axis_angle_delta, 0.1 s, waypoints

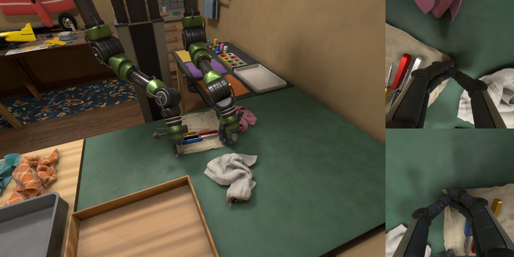R 521 9 18, 0 0 -100, -100 1 0, 0, tips 0 -3 146, 12 5 147, -12 6 147. L 545 221 20, 0 0 -100, 94 34 0, 0, tips 0 3 145, 12 -6 147, -12 -5 147. Base. Camera 985 -63 600, -69 21 -70, 32 95 -4

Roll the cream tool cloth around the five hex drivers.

right position: -0.6 -0.1 1.6; rotation: 0.10 0.41 -0.91 0.8; thumb: 0.0 2.8 -1.8; index: 0.0 -2.1 -1.2; middle: 0.0 -2.3 -1.2
left position: -0.9 0.2 2.1; rotation: -0.32 -0.48 0.82 0.6; thumb: 0.0 -2.6 -1.8; index: 0.0 2.2 -1.2; middle: 0.0 2.2 -1.3
base: 0.0 0.0 0.0
